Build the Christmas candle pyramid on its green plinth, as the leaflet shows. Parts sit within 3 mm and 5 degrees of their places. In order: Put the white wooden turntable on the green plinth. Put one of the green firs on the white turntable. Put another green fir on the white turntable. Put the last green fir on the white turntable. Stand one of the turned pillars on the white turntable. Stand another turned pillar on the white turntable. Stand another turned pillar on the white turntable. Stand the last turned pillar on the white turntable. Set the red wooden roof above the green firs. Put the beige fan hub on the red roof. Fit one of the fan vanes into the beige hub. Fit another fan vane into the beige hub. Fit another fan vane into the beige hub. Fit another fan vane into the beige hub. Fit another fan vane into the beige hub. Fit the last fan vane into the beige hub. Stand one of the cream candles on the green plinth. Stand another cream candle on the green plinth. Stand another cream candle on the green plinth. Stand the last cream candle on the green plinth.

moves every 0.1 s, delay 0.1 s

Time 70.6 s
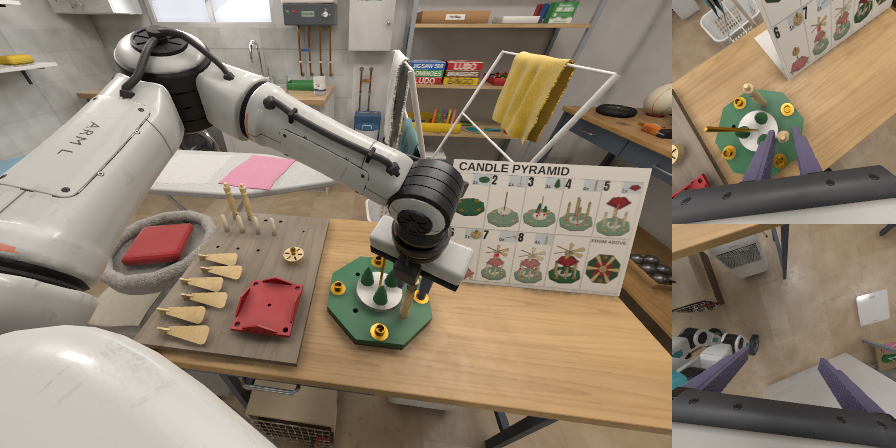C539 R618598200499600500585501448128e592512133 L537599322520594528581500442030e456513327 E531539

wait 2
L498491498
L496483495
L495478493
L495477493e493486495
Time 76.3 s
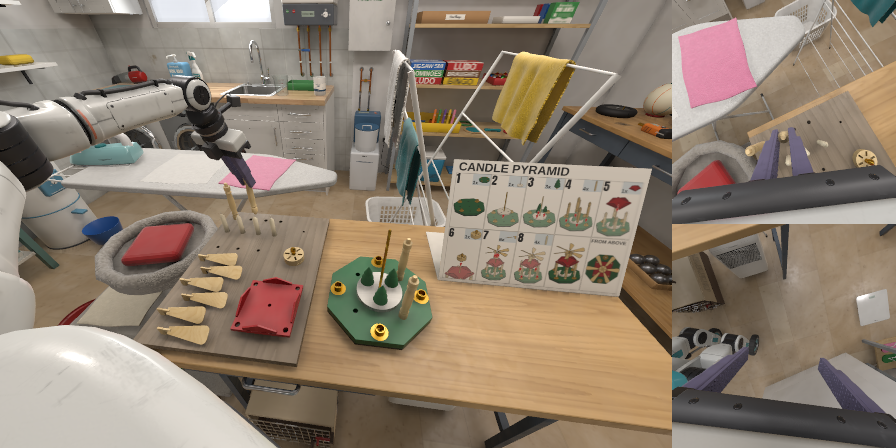C539 R618598200499600500585501448128e592512133 L439590407515594531591500458016e400529316 E531539

L553481476499503500500
L554486472499504500500
L554492469500505499500e508492504
L553497466500505499500e508491503
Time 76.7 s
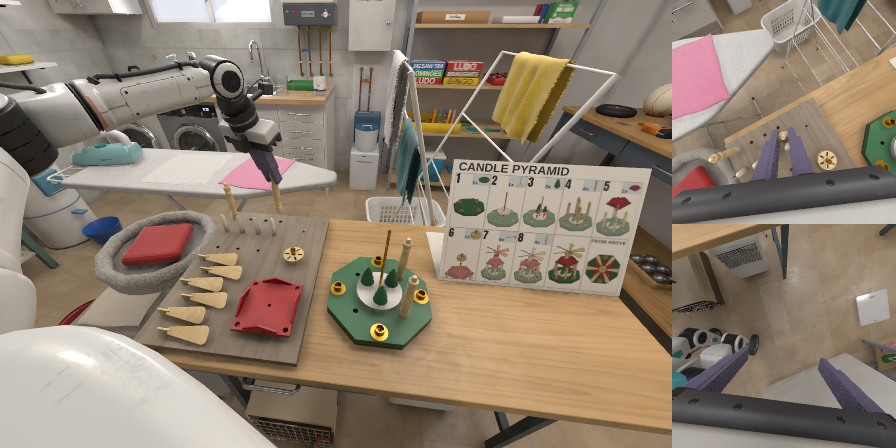C539 R618598200499600500585501448128e592512133 L462582396516594530589500453016e403525318 E531539

L551501463499505499500e511492505
L550503462499504500500e513493506
L549506461499504500500e515493507
L547510460499504499500e518493508
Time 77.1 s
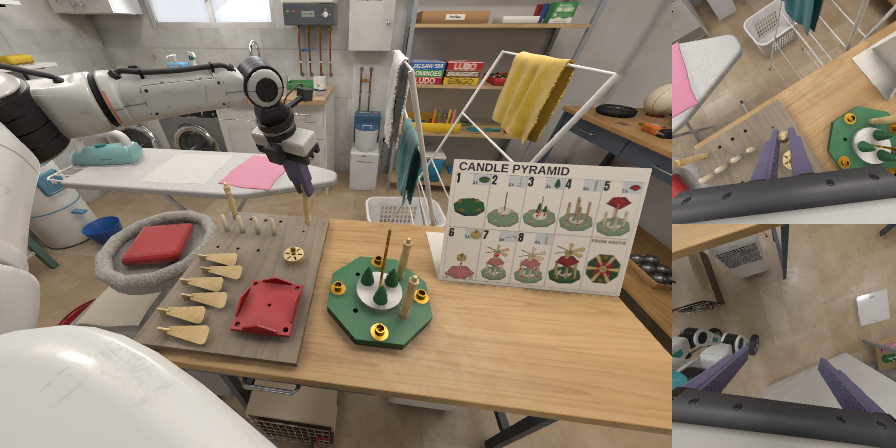C539 R618598200499600500585501448128e592512133 L484583380518594530585500448016e408521320 E531539

L545513459499504499500e520493508
L544514458499504499500e523494509
L541515459500503500500e525495509
L536515463500503500500e526495508
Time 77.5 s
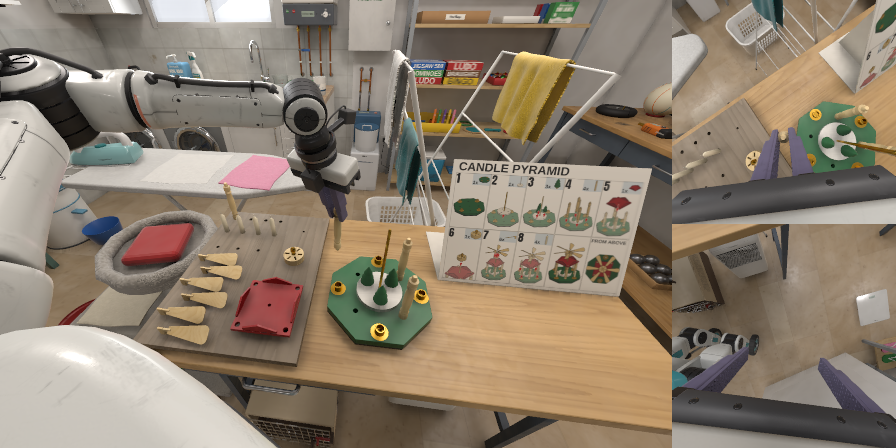C539 R618598200499600500585501448128e592512133 L504588362520594528582500443016e417518323 E531539

L526513471e521497506
L517510480e513498504
L508506490
L502502497
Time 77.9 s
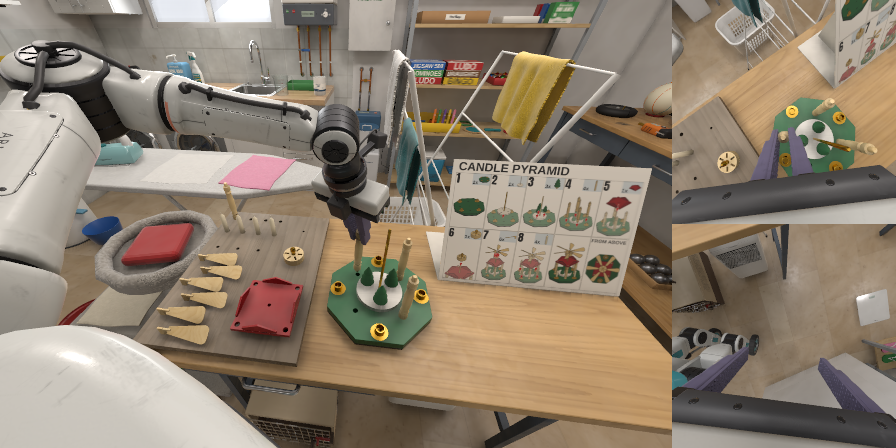C539 R618598200499600500585501448128e592512133 L514594350520594528581500442016e427517326 E531539

hold
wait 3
L500499501
hold
L500499501
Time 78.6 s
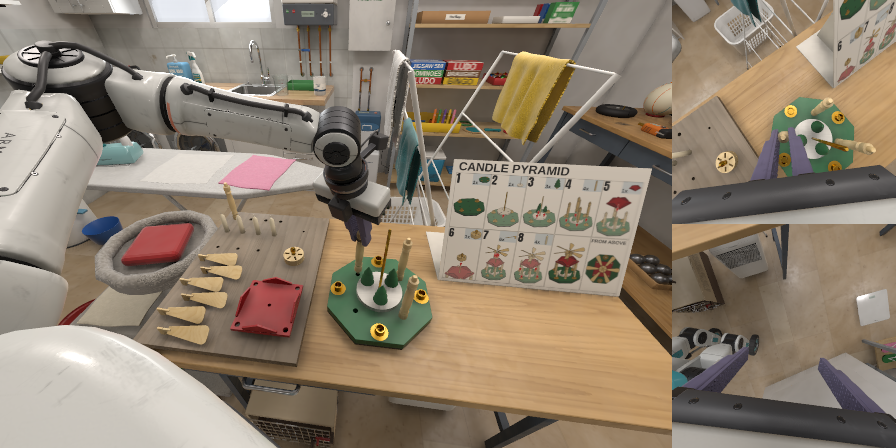C539 R618598200499600500585501448128e592512133 L515594350520594527581500442016e427517326 E531539

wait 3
L500501500
L500503500
L500505500
L500505499
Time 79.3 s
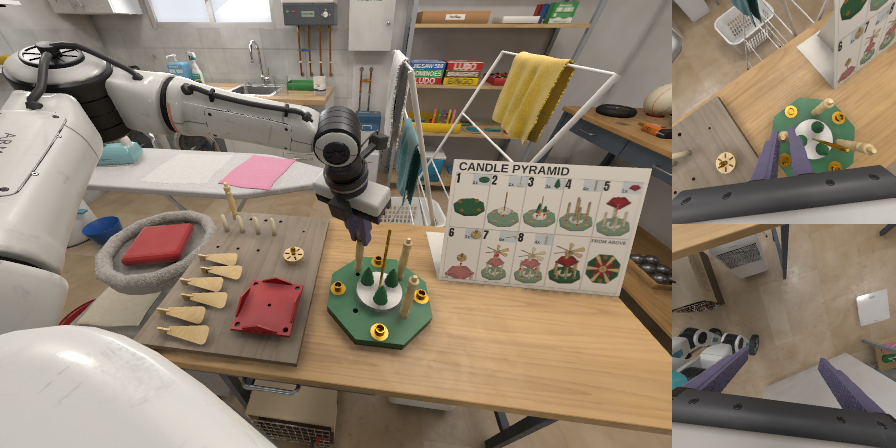C539 R618598200499600500585501448128e592512133 L515594351520594527581500442016e427517327 E531539

L500504499
L500504500
L500505500
L500505500
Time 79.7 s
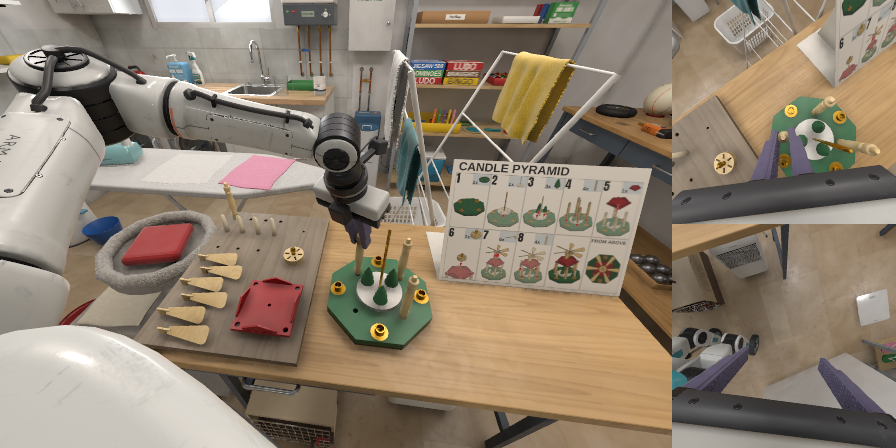C539 R618598200499600500585501448128e592512133 L515596350520594527581500442016e428518327 E531539

L500504500
L500504500
L500503500
hold
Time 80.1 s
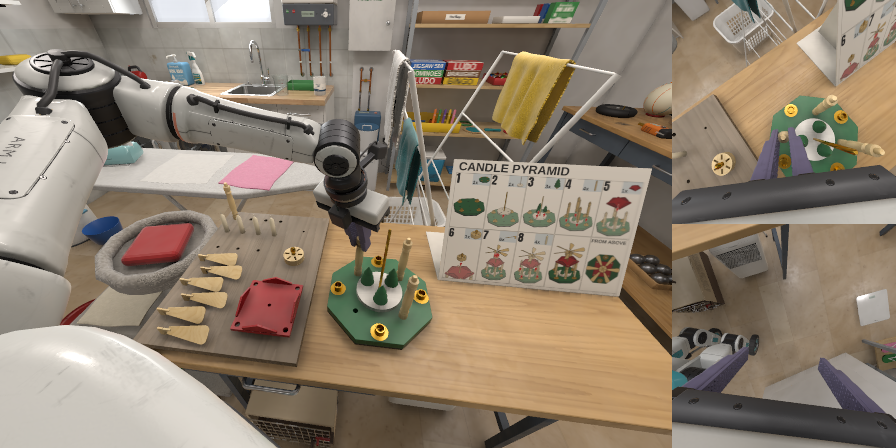C539 R618598200499600500585501448128e592512133 L515598350520594527581500442016e428519327 E531539

hold
L500500500500500500514
hold
hold
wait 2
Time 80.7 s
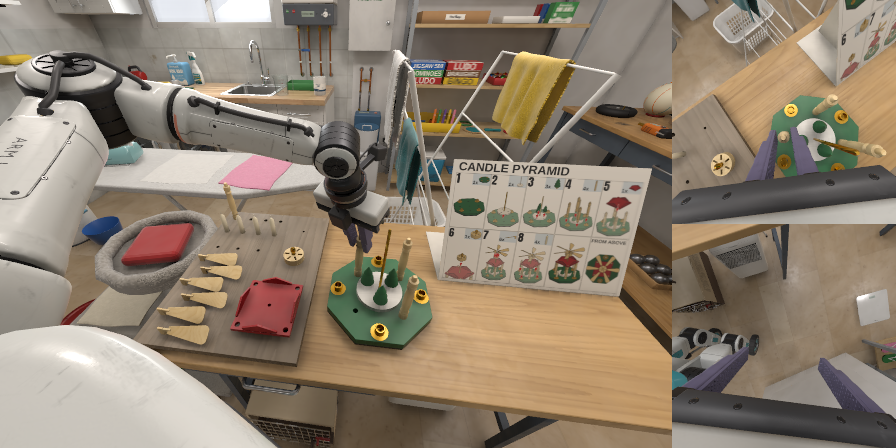C539 R618598200499600500585501448128e592512133 L515598350520594527581500442031e428519327 E531539

hold
L498492498
L496482495
L495477493
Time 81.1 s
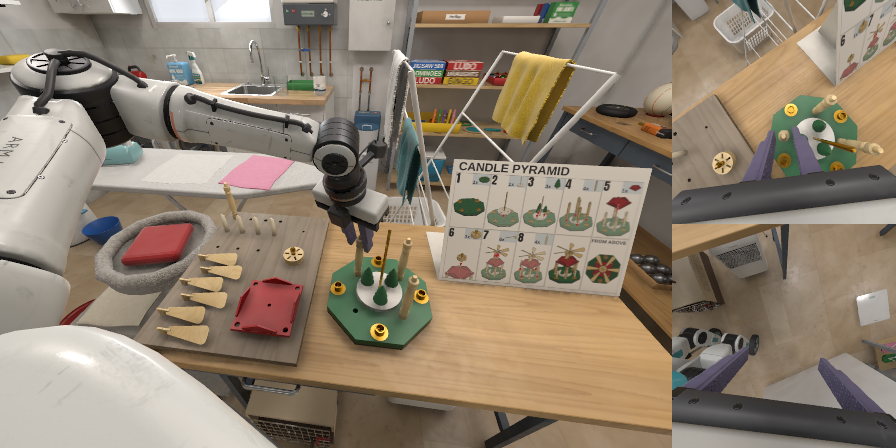C539 R618598200499600500585501448128e592512133 L514596350520594527581500442030e427518327 E531539

L494477493
L492477496
L486478500e486492492
L473479509
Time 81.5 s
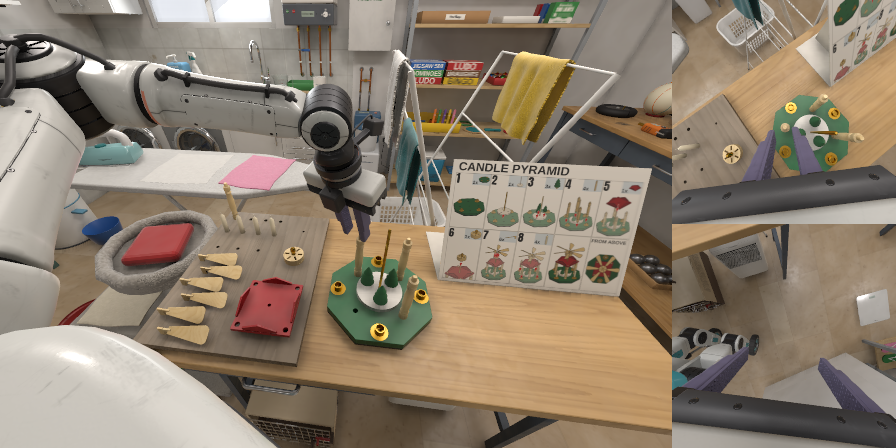C539 R618598200499600500585501448128e592512133 L511586347520594528581500442030e423515325 E531539

L460480517
L451485524500498500500
L447489529500496500500
L446494531500496501500e468515483
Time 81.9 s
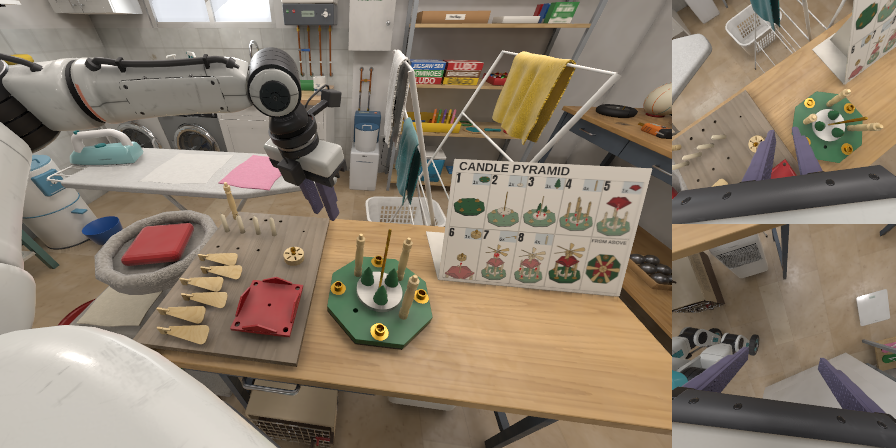C539 R618598200499600500585501448128e592512133 L493578356520594528582499443030e409518319 E531539

L447497532500496501500e472514483
L447500533500495501500e477515485
L447502534500495501500
L448504535501495501500
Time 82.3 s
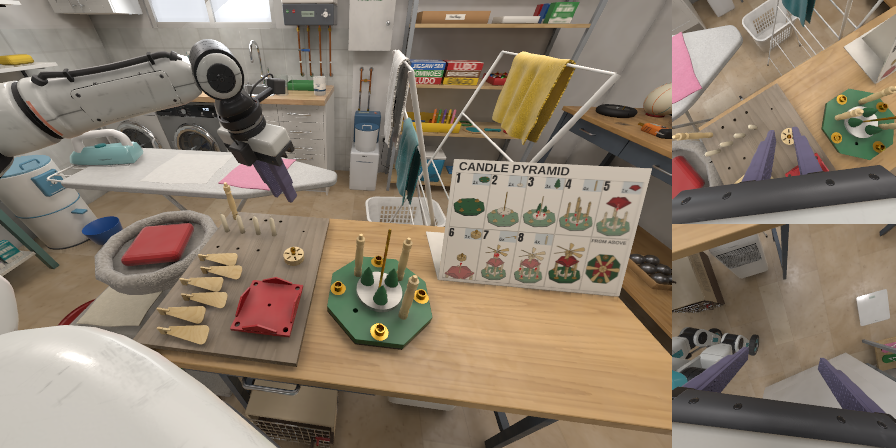C539 R618598200499600500585501448128e592512133 L469577370518594529586499448030e395525311 E531539

L448506535501495501500
L448508535501495501500
L449509535501495501500
L450510535500495501500
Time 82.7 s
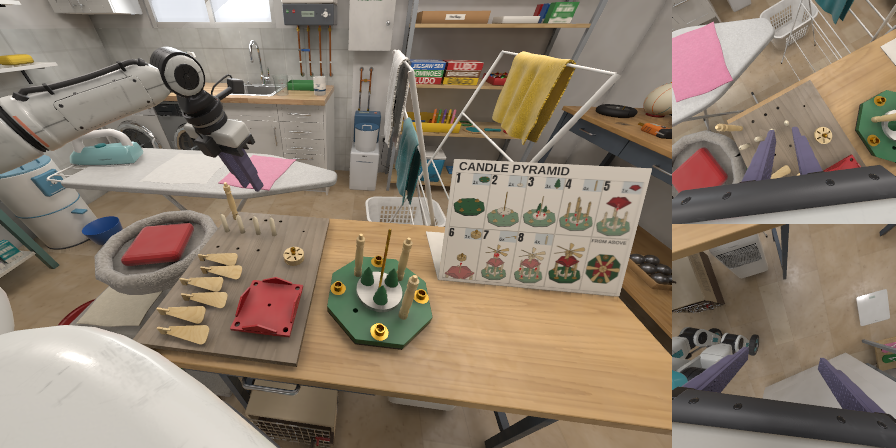C539 R618598200499600500585501448128e592512133 L446579385516594530589499454030e390531307 E531539

L451511536500496501500e503497502
L454512535501497501500
L458512532
L468511525
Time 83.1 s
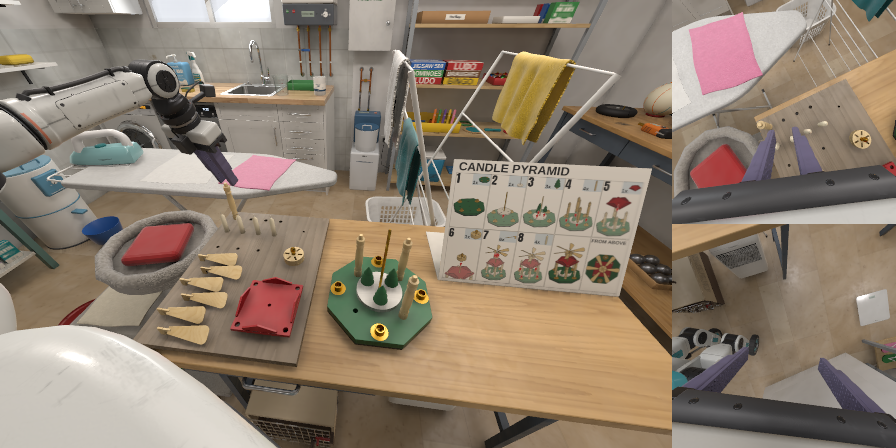C539 R618598200499600500585501448128e592512133 L425585400514594530591499459030e391531308 E531539

L479507517
L491503509
hold
hold
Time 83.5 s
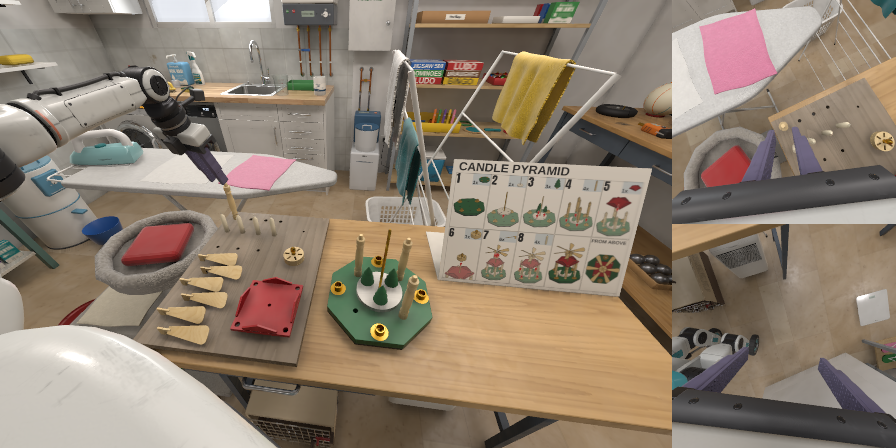C539 R618598200499600500585501448128e592512133 L417587406514594531591500459030e394531312 E531539

hold
hold
hold
L500508503
L501516505
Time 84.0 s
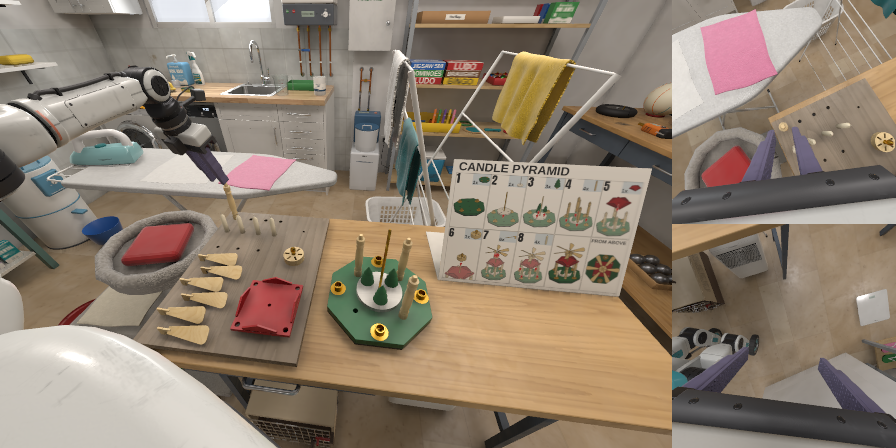C539 R618598200499600500585501448128e592512133 L417587406514594531591500459030e394531312 E531539

L503521507
L504522507
L503521507
L502517506
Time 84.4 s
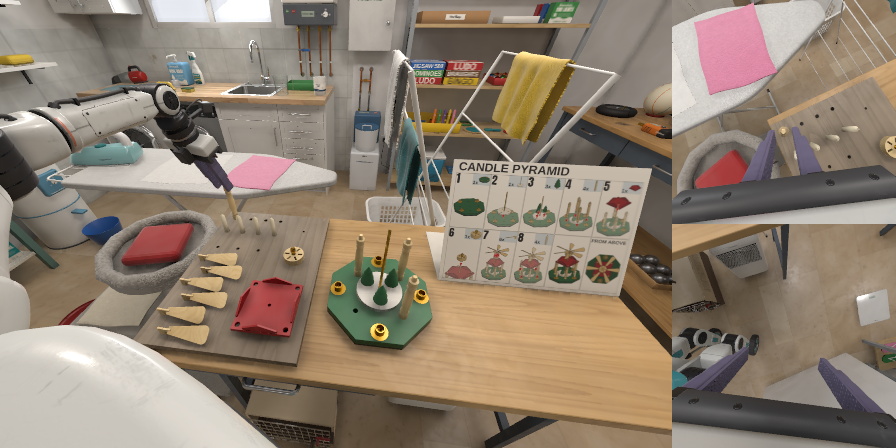C539 R618598200499600500585501448128e592512133 L418596409513594531591500459030e397532314 E531539

L501509503
hold
hold
L500500500500500499469
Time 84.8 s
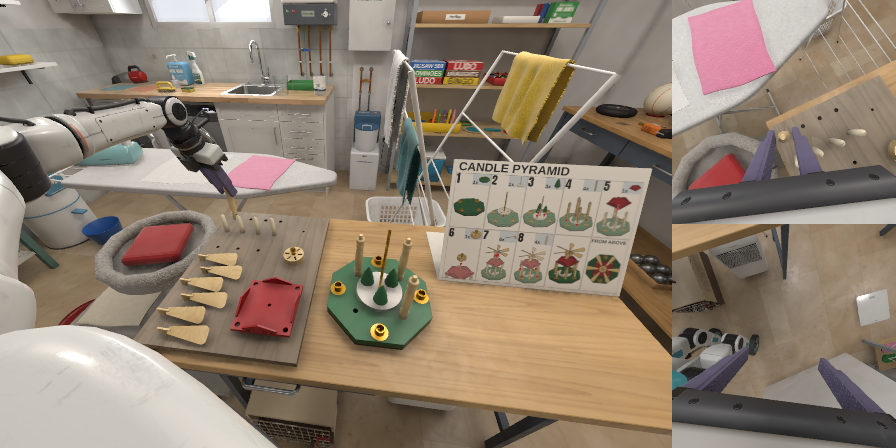C539 R618598200499600500585501448128e592512133 L419601410514594531591500459030e398533315 E531539

hold
hold
hold
hold
